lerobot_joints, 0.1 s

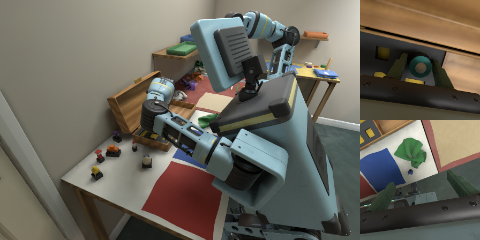R joints 34 138 44 109 148 -100 46, 347 -257 1110, 0 0 -100, 0 -100 0, 110. L joints 136 3 -95 71 86 -86 78, 619 -25 834, 25 5 -97, 18 -98 0, 54. Torso joints 246. Base. Camera 60 650 1374, 44 -71 -55, -84 -54 3
{"right_j1.pos": 33.6, "right_j2.pos": 137.8, "right_j3.pos": 44.2, "right_j4.pos": 108.8, "right_j5.pos": 148.2, "right_j6.pos": -99.6, "right_j7.pos": 45.7, "right_grip.pos": 100, "left_j1.pos": 136.5, "left_j2.pos": 2.6, "left_j3.pos": -95.4, "left_j4.pos": 70.6, "left_j5.pos": 86.2, "left_j6.pos": -85.5, "left_j7.pos": 78.5, "left_grip.pos": 49, "t1.pos": 246.3, "forward.pos": 0.0, "left.pos": 0.0, "turn_left.pos": 0.0}

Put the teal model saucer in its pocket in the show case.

{"right_j1.pos": 33.6, "right_j2.pos": 137.8, "right_j3.pos": 44.2, "right_j4.pos": 108.8, "right_j5.pos": 148.2, "right_j6.pos": -99.6, "right_j7.pos": 45.7, "right_grip.pos": 100, "left_j1.pos": 136.9, "left_j2.pos": 2.8, "left_j3.pos": -95.0, "left_j4.pos": 70.9, "left_j5.pos": 86.4, "left_j6.pos": -86.1, "left_j7.pos": 78.5, "left_grip.pos": 49, "t1.pos": 246.3, "forward.pos": 0.0, "left.pos": 0.0, "turn_left.pos": 0.0}
